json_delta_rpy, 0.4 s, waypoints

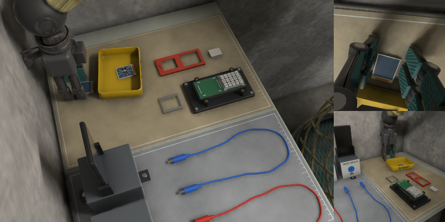R 966 -7 18, 0 0 -100, 11 -99 0, 41. Base. Camera 747 419 656, 1 -49 -87, -100 0 -1

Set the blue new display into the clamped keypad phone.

{"arm": {"position": {"x": -0.2, "y": -0.1, "z": 5.8}, "rotation": {"roll": 0.4, "pitch": 0.0, "yaw": 0.0}, "grip": 0.26}, "base": {"forward": -0.1, "left": 0.0, "turn_left": 0.0}}
